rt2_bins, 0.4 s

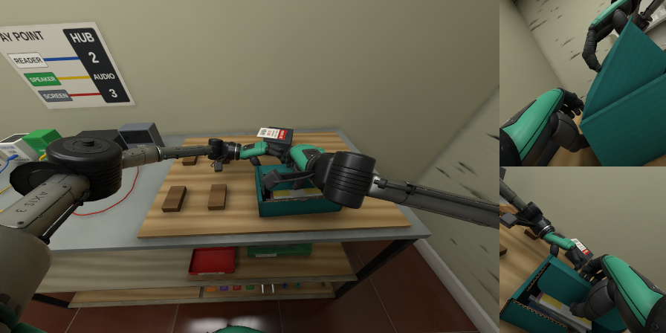R 497 -7 956, 33 9 -94, 90 27 34, 50, tips 15 12 124, 21 76 126, 4 77 125, -13 75 122, -28 75 109. L 601 45 882, 5 -72 -70, -19 68 -71, 44, tips 15 -17 125, 21 -76 125, 4 -76 126, -13 -76 122, -28 -79 109. Base. Head 13 32. Camera 156 21 1271, 73 20 -66, 23 -97 -4

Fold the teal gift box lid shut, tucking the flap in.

0 124 127 121 128 125 128 156 128 125 128 128 130 128 128 129 129 128 128 128 128 128 128 128 128 128 128 128 128 137 128 128 128 128 128 128 128 128 128 128 128 128 128 128 128 128 128 128 128 128
